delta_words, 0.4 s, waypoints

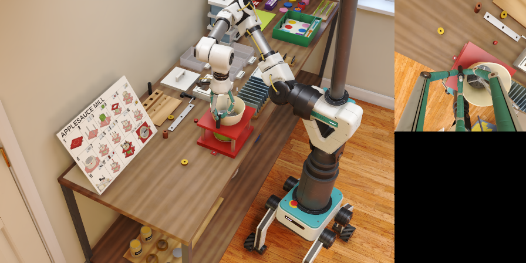R 91 1143 1300, -1 100 3, 49 -2 87, 13, tips 0 -12 199, 12 6 199, -12 7 199. Base. Camera 2119, 0 69 73, 100 0 0

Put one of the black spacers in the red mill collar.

R down 5 tipaway 0 open 2t500499500i501500500m499501500 B500500500
